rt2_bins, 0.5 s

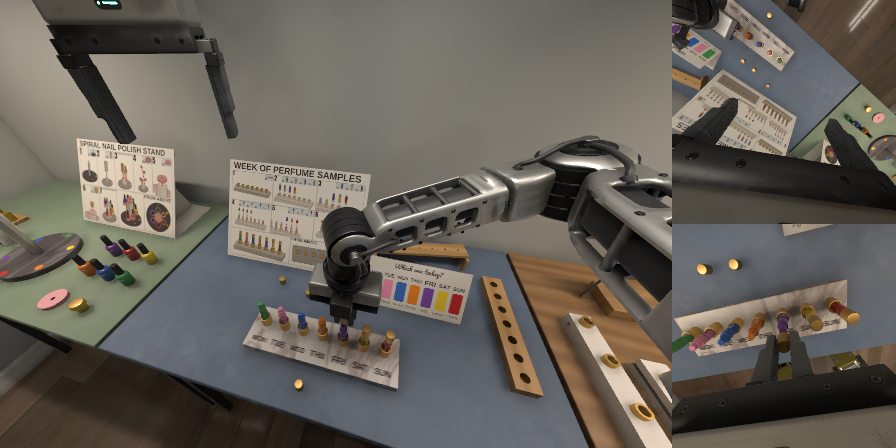R 331 -63 140, 0 0 -100, -38 -92 0, 15. L 431 130 462, 0 0 -100, 0 100 0, 110. Base. Camera 124 -13 548, 76 -12 -64, -16 -99 0

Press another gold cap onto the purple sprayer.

0 128 129 116 128 128 128 255 128 128 128 128 128 128 0 128 128 128
